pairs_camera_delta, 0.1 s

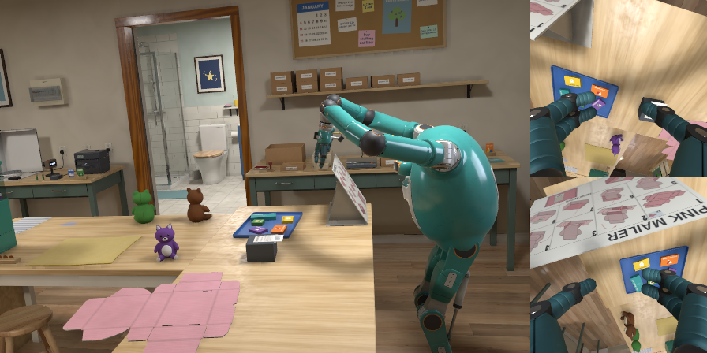R 295 -129 2461, -13 97 21, -38 14 -92, 59, tips 0 -38 137, 12 38 138, -12 38 138. L 230 -54 2126, -12 95 29, 1 29 -96, 59, tips 0 39 137, 12 -38 138, -12 -37 138. Base. Camera 732, -8 -98 -21

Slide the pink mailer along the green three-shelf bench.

R: position x=-16 y=+5 z=-24 rotation rx=+3.5 ry=-8.3 rz=+1.8 thumb thumb_x=+0 thumb_y=+0 thumb_z=+0 index index_x=+0 index_y=+0 index_z=+0 middle middle_x=+0 middle_y=+0 middle_z=+0 | L: position x=-14 y=+1 z=-9 rotation rx=-2.3 ry=+6.5 rz=+6.4 grip=+1 thumb thumb_x=+0 thumb_y=+0 thumb_z=+0 index index_x=+0 index_y=+0 index_z=+0 middle middle_x=+0 middle_y=+0 middle_z=+0 | base forward=+0 left=+0 turn_left=+0.0
